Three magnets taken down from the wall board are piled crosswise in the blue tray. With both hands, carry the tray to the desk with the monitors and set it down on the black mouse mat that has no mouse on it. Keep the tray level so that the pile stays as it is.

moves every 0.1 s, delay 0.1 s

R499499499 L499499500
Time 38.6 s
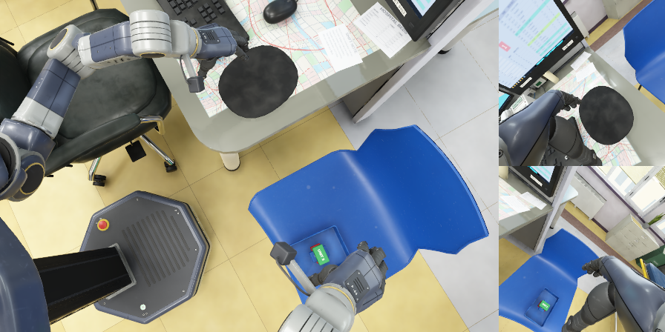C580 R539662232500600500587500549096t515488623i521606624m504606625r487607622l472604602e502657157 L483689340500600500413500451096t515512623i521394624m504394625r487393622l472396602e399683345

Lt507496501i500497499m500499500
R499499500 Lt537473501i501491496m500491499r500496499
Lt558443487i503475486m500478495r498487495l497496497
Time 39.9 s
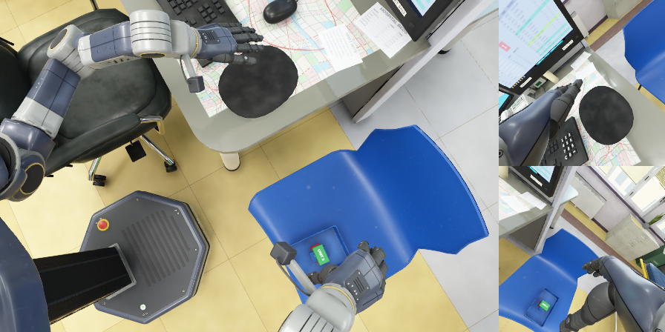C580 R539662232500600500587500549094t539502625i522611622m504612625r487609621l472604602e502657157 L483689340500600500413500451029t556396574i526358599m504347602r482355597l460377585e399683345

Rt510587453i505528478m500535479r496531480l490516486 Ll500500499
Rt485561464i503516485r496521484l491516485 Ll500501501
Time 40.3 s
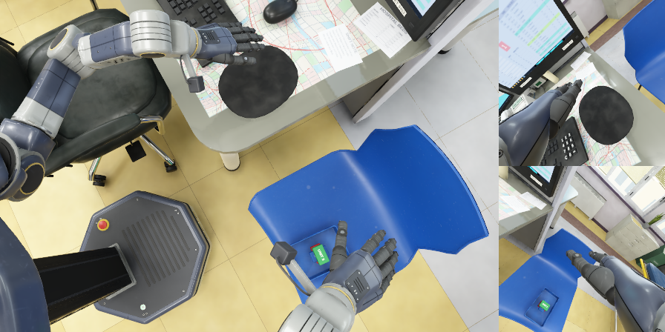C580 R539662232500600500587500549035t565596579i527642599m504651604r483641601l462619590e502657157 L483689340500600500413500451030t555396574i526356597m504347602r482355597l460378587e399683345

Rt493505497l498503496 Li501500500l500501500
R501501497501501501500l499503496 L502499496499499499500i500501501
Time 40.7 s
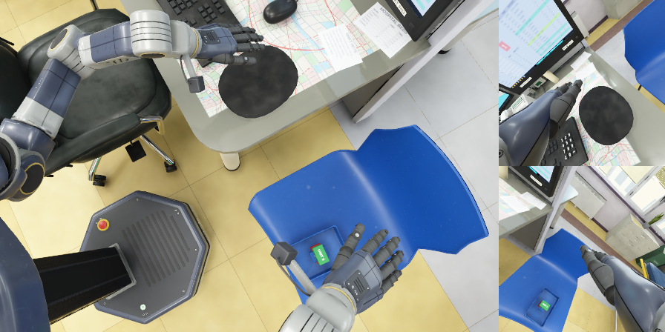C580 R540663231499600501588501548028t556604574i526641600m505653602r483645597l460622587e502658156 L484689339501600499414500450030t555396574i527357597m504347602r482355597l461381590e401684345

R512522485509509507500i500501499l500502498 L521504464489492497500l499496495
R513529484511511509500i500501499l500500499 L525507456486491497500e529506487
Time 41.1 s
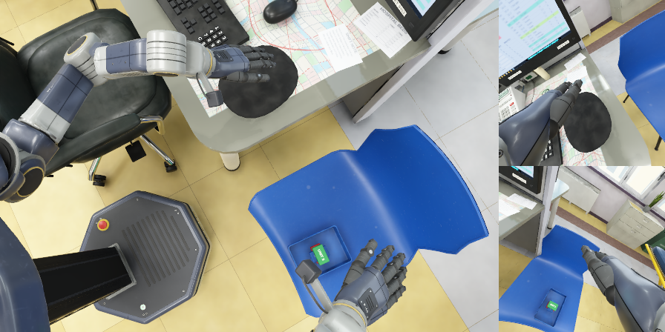C580 R545673226488598516593505536028t556604574i526640601m505653602r483645597l460623586e499671150 L494691322506598481420493440030t556396574i527357597m504347602r482355597l461380589e412686340

R508533489512512509500l500499501 L525514457485490496500e524513482
R507533490511512509500 L524516457485490496500
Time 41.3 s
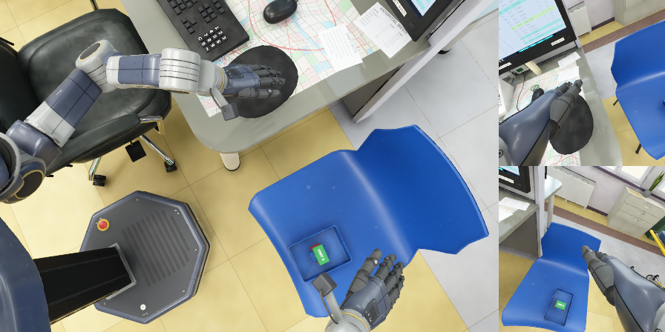C580 R547681224483595527596509528028t556604574i527641600m505653602r483645597l460621588e497679148 L500694312510595471424489436030t556396574i527356597m504347602r482355597l461380589e418689336

R507534490511511509500l500502497e488531493 L524517457486490496500
R506535491511511509500e486531493 L524518458486490496500
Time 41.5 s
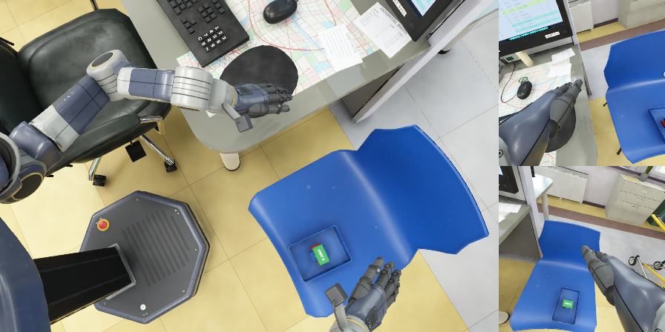C580 R548688222479591537597514520028t556604574i527641600m505653602r483645597l461620589e494686146 L506698302515591462429483432030t556396574i527356597m504347602r482355597l461380588e422693331

R506535491512511509500e485532496 L524520458486490496500
R505534492512511509500e484532498 L524522458486491496500
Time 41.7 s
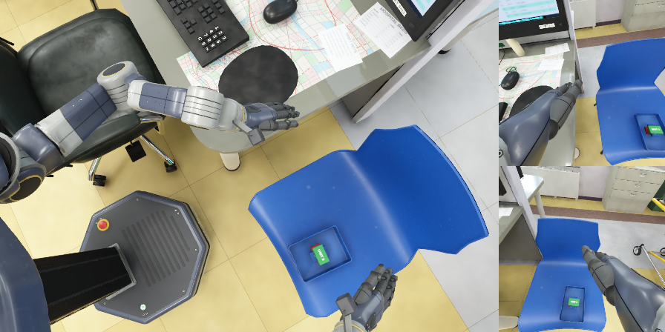C580 R550696220476585546597520513028t556604574i527641600m505653602r483645597l461620589e491694145 L512702292521586453434477428030t556396574i527356597m504347602r482355597l461380588e426697326

R505534492511512509500e483530499 L524523458486491496500
R504535492511512509500e482529501 L523524459486490496500
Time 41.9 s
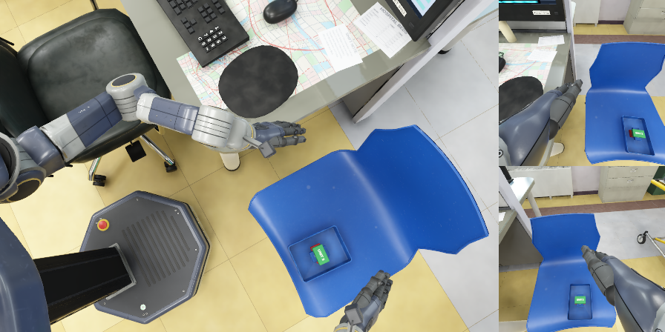C580 R551704219475579556596526507028t556604574i527641600m505653602r483645597l461620589e487700144 L518707282527580446438471427030t556396574i527356597m504347602r482355597l461380588e429701320

R504536493511511509500e481529503 L522524460485490496500
R503536493511512509500e481528504 L522526461485490495500
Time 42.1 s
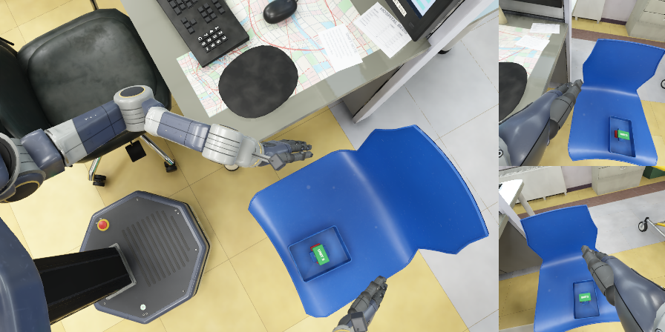C580 R552711217475572565595533501028t556604574i527641600m505653602r483645597l461620589e482707145 L524712272533573440443465426030t556396574i527356597m504347602r482355597l460379588e431705315

R503535494511512509500e481526505 L522528461486490495500
R503535494512511509500e481524507 L521529461486490496500
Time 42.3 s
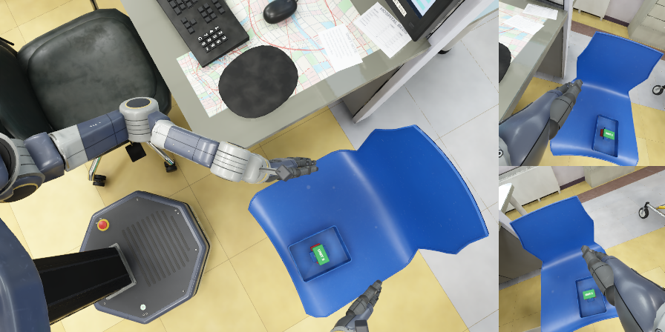C580 R553719216476564573592540495028t556604574i527641600m505653602r483645597l461620588e478713146 L529718263540564435447458426030t556396574i527356597m504347602r482355597l460379588e432709309

R502536495512511509500e480523509 L520530462486490496500
R501537496511512509500e481522510 L520533463486490496500
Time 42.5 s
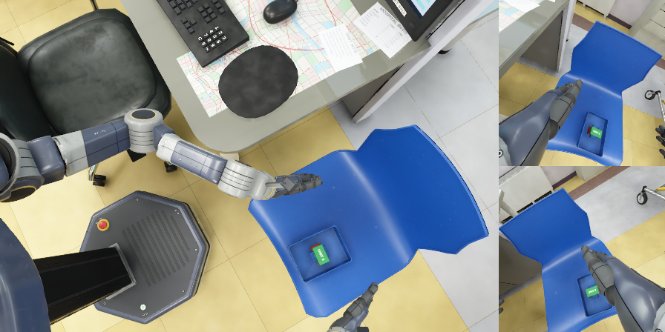C580 R555727215478555581588547492028t556604574i527641600m505653602r483645597l461620588e473718148 L534725254547556432452451427030t556396574i527356597m504347602r482355597l460379588e433712303

R501536496511512509500e482520510 L520535465486490496500
R500536496511512509500 L518538468485490496500
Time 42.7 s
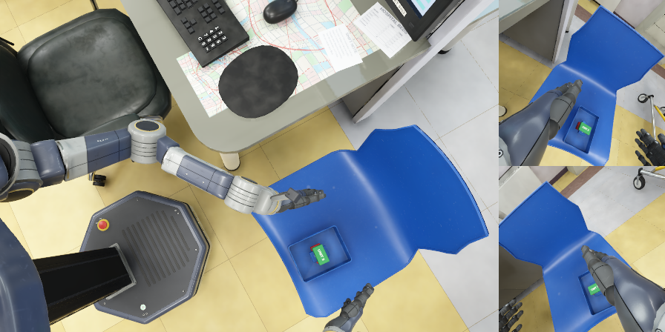C580 R555735214482546587583554488028t556604574i527641600m505653602r483645597l461621588e469723150 L539732246553547430456445429030t556396574i527356597m504347602r482355597l460379588e433715296

R499536497511512509500 L515542472485490496500
R499529499509509508500 L510537480488491496500
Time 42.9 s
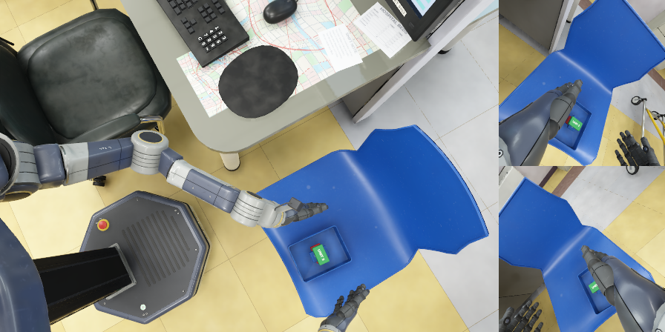C580 R555743214488537592578561486028t556604574i527641600m505653602r483645597l461621588e465727153 L544741239560537429459438433030t556396574i527356597m504347602r482355597l460379588e433718290

R499519500506506505500 L504526491493494497500
R499509500503503502500 L501514498496497499500
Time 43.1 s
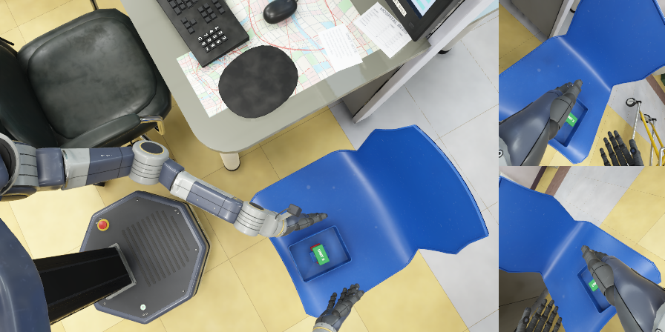C580 R556749213491530595574566486028t556604574i527641600m505653602r483645597l461621588e463729154 L546748235564530430461434436030t556396574i527356597m504347602r482355597l460379588e432720287

R499502500501501501500
L499499501500499500500
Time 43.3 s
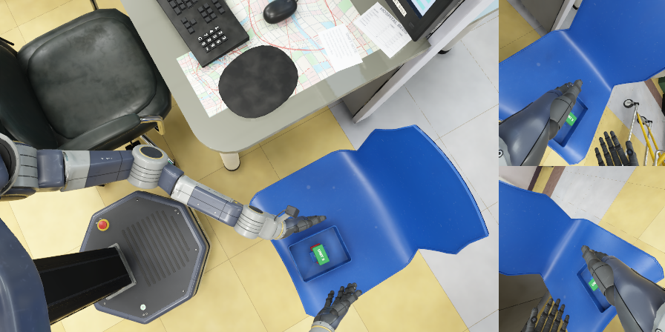C580 R556751213493528596573567486028t556604574i527641600m505653602r483645597l461621588e462729155 L546751234566528430462432437030t556396574i527356597m504347602r482355597l460379588e432720286

R499499500 Ll500501501
Ll500498497
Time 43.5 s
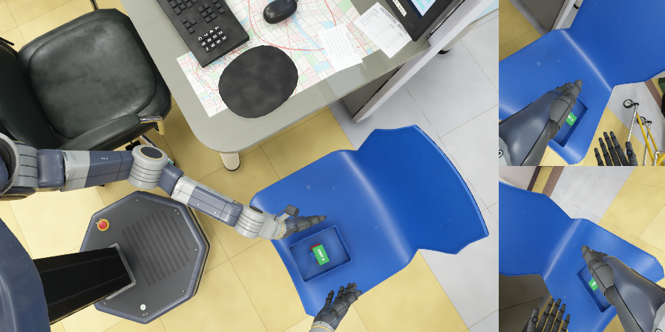C580 R556751213493528596572568486028t556604574i527641600m505653602r483645597l461621588e462729155 L546751235566528430462432437030t556396574i527356597m504347602r482355597l460379588e432720286

hold
hold
R498498500 L499498501
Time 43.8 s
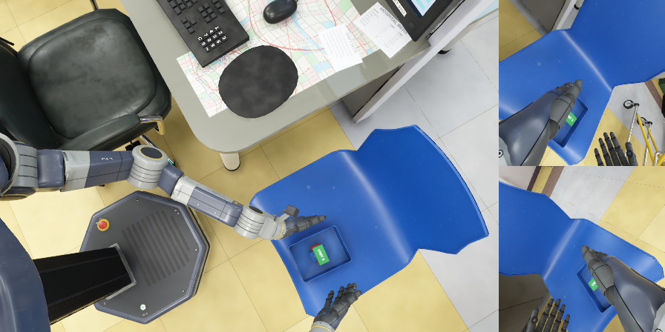C580 R556751213493528596572568486028t556604574i527641600m505653602r483645597l461621588e462729155 L546751235566528431462432437030t556396574i527356597m504347602r482355597l461380588e432720286

hold
R499498501
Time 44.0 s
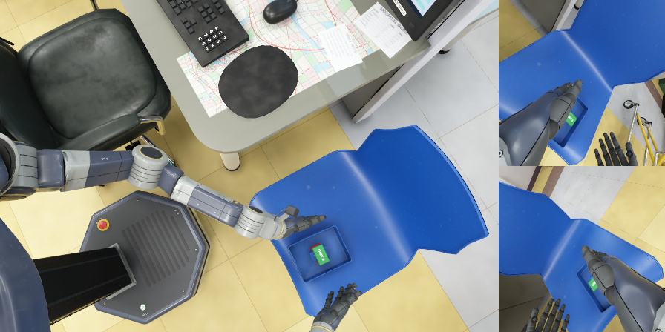C580 R556750213493528596572568486028t556604574i527641600m505653602r483645597l461621588e462729155 L546751235566528431462433437030t556396574i527356597m504347602r482355597l461379588e432720286

Rl500499501
Rl499502497
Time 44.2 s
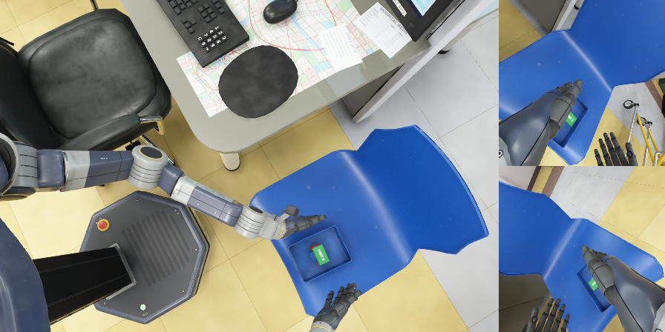C580 R556750213493528596572568486028t556604574i527641600m505653602r483645597l461620588e462729155 L546751235566528431462433437030t556396574i527356597m504347602r482355597l461379588e432720286

R499500500
R499505500e500505498 L498504500e501504502
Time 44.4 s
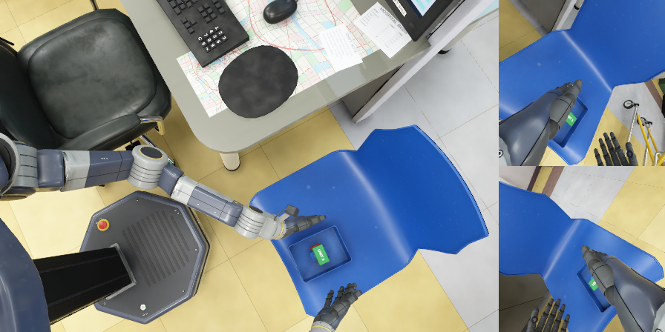C580 R556750213493528596572568486028t556604574i527641600m505653602r483645597l461620589e462729155 L546750235566528431462433437030t556396574i527356597m504347602r482355597l461379588e432720286

R499513500e500514498 L498513500e501512502
R499520500e500520500 L499520501e501519500
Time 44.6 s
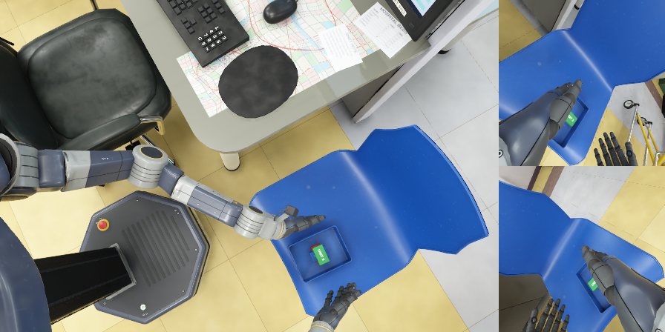C580 R556754213493528596572567485028t556604574i527641600m505653602r483645597l460621588e462732154 L546754235566528431462433437030t556396574i527356597m504347602r482355597l461379588e432723287

R499523500e500521501 L500523501e500521499
R499523501e500521501 L499523500e500520499
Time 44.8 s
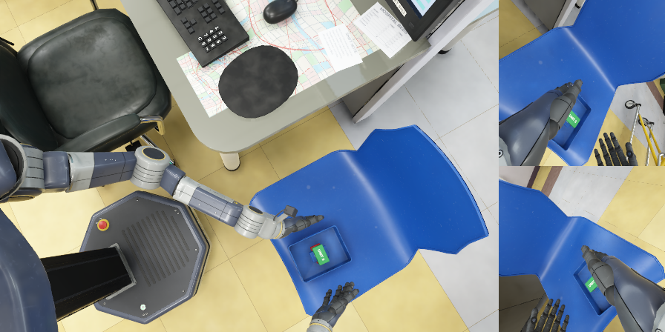C580 R556759213493528596572568486028t556604574i527641600m505653602r483645597l460621588e462737154 L546759235566528431462432437030t556396574i527356597m504347602r482355597l461379588e432728286

R499519501e500520500 L499520500e500520500
R499513500e501519498 L499513500e501519501
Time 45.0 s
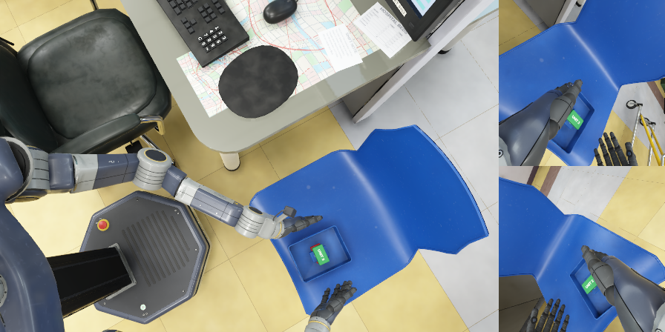C580 R556764214493528596572568486028t556604574i527641600m505653602r483645597l460621588e462742155 L546764235566528430462433437030t556396574i527356597m504347602r482355597l461379588e432732286

L499505500
hold
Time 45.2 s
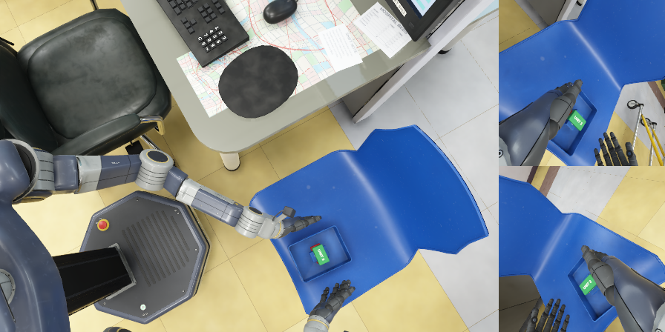C580 R556766213493528596572568486028t556604574i527641600m505653602r483645597l460621588e462744154 L546766235566528431462432437030t556396574i527356597m504347602r482355597l461379588e432735287

hold
hold
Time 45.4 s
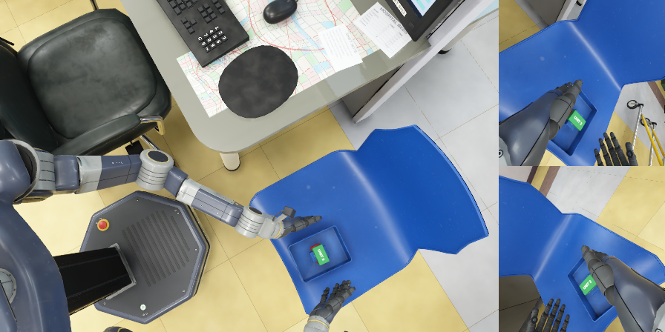C580 R556765213493528596572568486028t556604574i527641600m505653602r483645597l460621588e463744154 L546765235566528431462433437030t556396574i527356597m504347602r482355597l461379588e432735287

R499502501 L499501500l500501501
R499510502 L501510497l499498497
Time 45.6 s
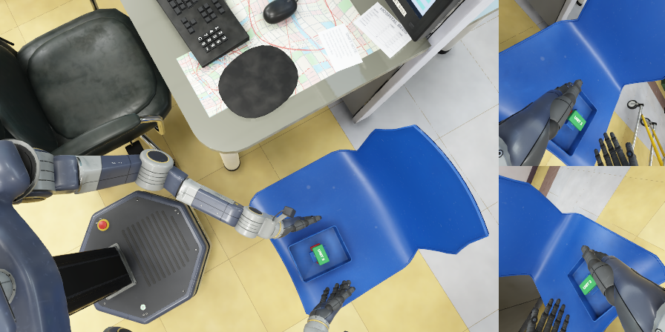C580 R556766213493528596572568486028t556604574i527641600m505653602r483645597l460621588e462744154 L546766235566528431462433437030t556396574i527356597m504347602r482355597l461380588e432735287

R499519503499501499500 L502520494499500499500
R497525506 L503525491
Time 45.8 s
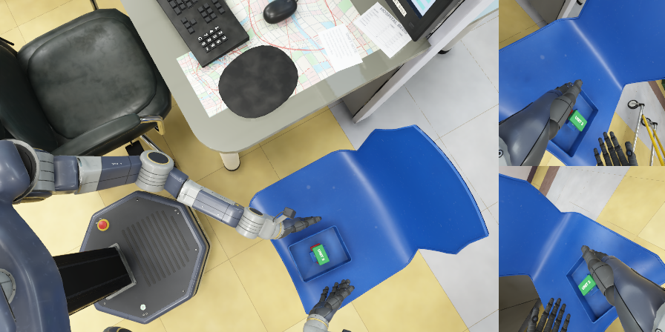C580 R556770214493529596573567485028t556604574i527641600m505653602r483645597l460621588e462745155 L547770233566528430462432437030t556396574i527356597m504347602r482355597l461380589e432735284

R494525509l500499501 L503525490
R493520511500500500500l500502497 L504519489
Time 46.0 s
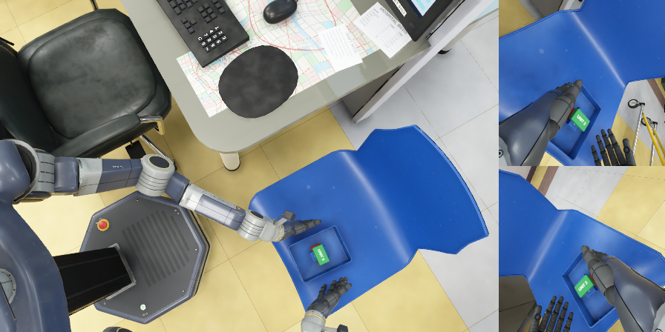C580 R555776216494529596573567485028t556604574i527641600m505653602r483645597l460620588e460747157 L548776231566527430462432437030t556396574i527356597m504347602r482355597l460379588e433735281

R494513511 L503513489
R495507509 L502506491
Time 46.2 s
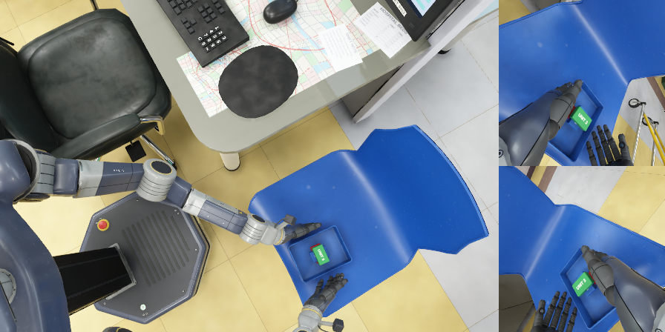C580 R553779218494529596573567485029t556604574i527641600m505653602r483645597l461620589e459748159 L549779228566527430461432437030t556396574i527356597m504347602r482355597l460379588e435733278

R496502507 L502502494
R497499506 L502499495
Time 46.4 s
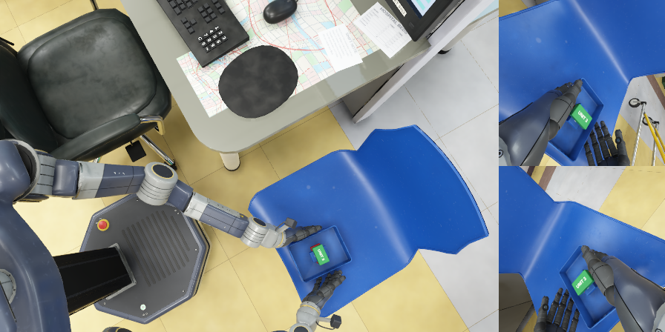C580 R553780220494529596573567485029t556604574i527641600m505653602r483645597l461621588e459748160 L550780227566527430462432437030t556396574i527356597m504347602r482355597l460379588e436732276

R497499506i500502497 L501499495
R496499506i500500499 L501499494
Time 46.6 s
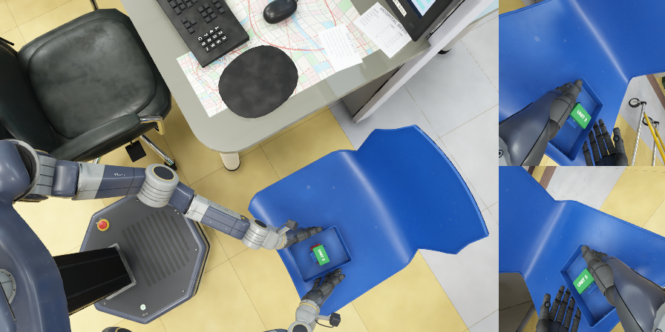C580 R552780221494529595573567484029t556604574i527641600m505653602r483645597l461622587e458748160 L550780226566528430462432437030t556396574i527356597m504346602r482355597l461378587e436732275

R496499507m500501499r500500501l499501498 L501498493
R496500508i500500499l499501498 L501498493r500501501l499499498
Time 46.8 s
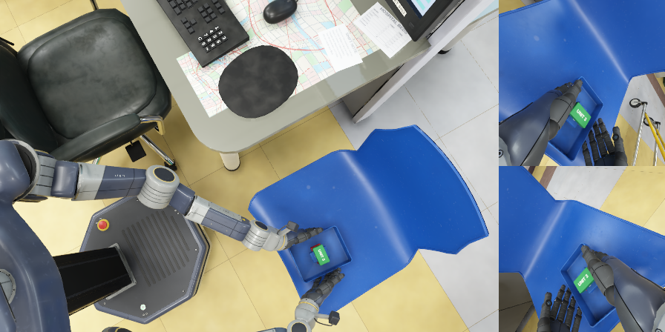C580 R552780221494530595573566483028t556604574i527639602m505655601r483646596l461623585e458749160 L550780225566529431463433436031t556396574i527356597m504346601r482354596l461377586e437731274

R495500508i500504495m499501499 L502498492m501501501l499499498
Rl499500499 Lm501502502r500502503
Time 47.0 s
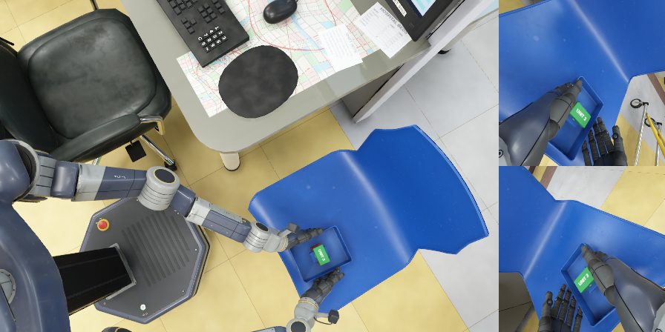C580 R552780222495531595573566483028t556604574i526639603m505656600r483647595l461624584e458749160 L551780225566530431463433435031t556396574i527356597m504345600r482353595l461376584e438730273

R496500506m499499501r499497503l499499500 Lr500502503l499500499
Rl499497502 Lm500503504r500503504l499501499
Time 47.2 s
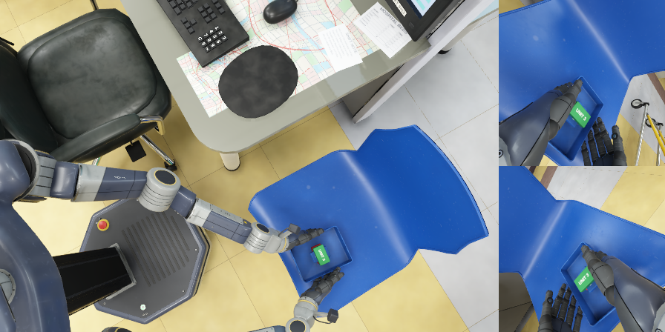C580 R552780222495531595573566483029t556604574i526640601m504656599r483647595l461624584e458749160 L551780225566530432463433435031t556396574i527356597m505345600r483353595l461376584e438730272

Rl499498500 Lr500503503l498501499
R496499506l499497502 Lr500504504l498500498
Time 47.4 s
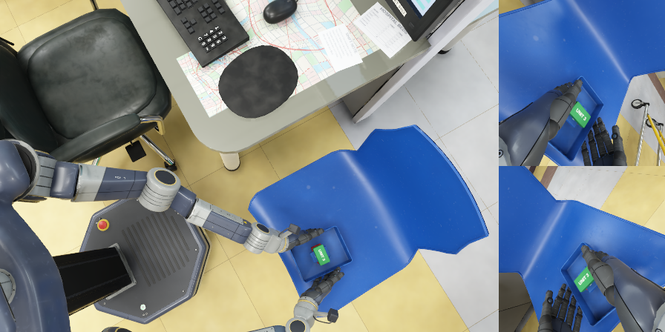C580 R552780222495531595573566482029t556604574i526640601m504656599r482647595l460624584e458749160 L551780225566530432463433435031t556396574i527356597m505345600r483353596l461376584e438730272

R496494506m500497502r500496504l499498499e502493498 L499492495m500504504l498499497e502493500
R496486505r500495505e502485498 L499484495r499504505l498499497e502484500
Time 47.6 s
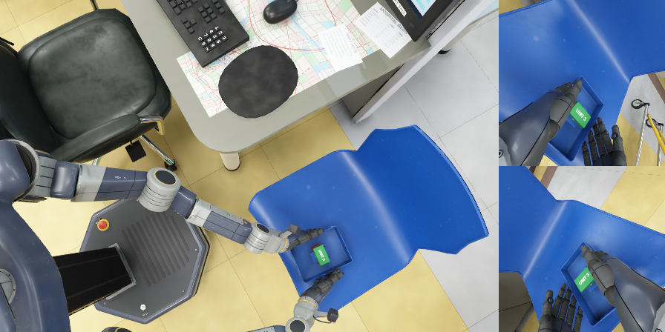C580 R552779222495531595573566483029t556604574i526640601m504656598r482647594l460624582e458748160 L551780225567530432464433435031t556396574i527356597m504345600r482354595l460376584e438729273

R497478505m501495505e502479500 L500475494m500504505l498499496e501479499
R496475505m501495506r500496504e502479501 L499471495l498498496e500479499
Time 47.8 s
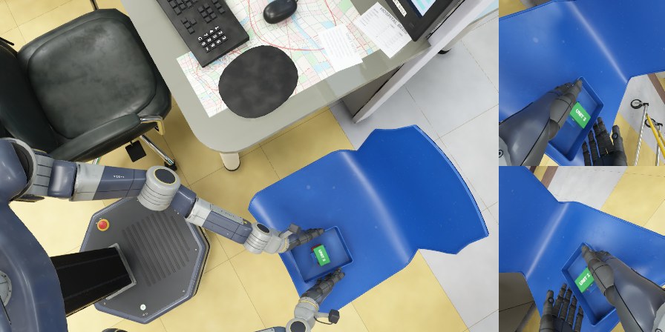C580 R552775222495531595573566482029t556604574i526640601m504656598r482647594l459624581e458743160 L551775225567530432463433435031t556396574i527356597m504345600r482353595l459375583e438724273

R496474505r500496505l500499503e502478500 L499471495r500505506l498498495e500479500
R497477505m501495506e502479500 L500475495m501504505r501505506l499498495e501478498
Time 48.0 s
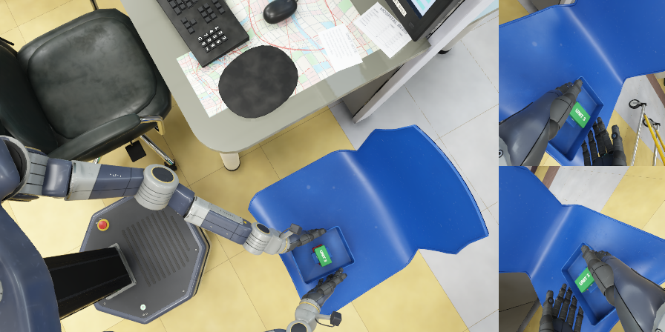C580 R552769222495531595573566482029t556604574i526640601m504655599r482647594l459624582e458739160 L551770225567530432464433435031t556396574i527356597m504345600r482353595l459375582e438720274

R497484505m501494507e502480502 L500481495m501504504l499498495e502478496
Rm501493508r501495506l500498503e502488502 Lr501506507l500498494e501487496
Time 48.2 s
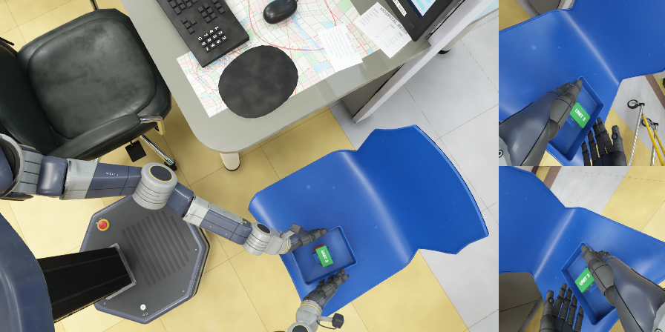C580 R552765222495531595573566482029t556604574i526640601m504655599r482647594l459624583e458734160 L551766225567530432464433435031t556396574i527356597m504345600r482353595l458374581e438715273

Rm501495506r501495507 Lm500504505r501507508l500498496
Rm500494506r501494507l501498503 Lm500506507l501502503
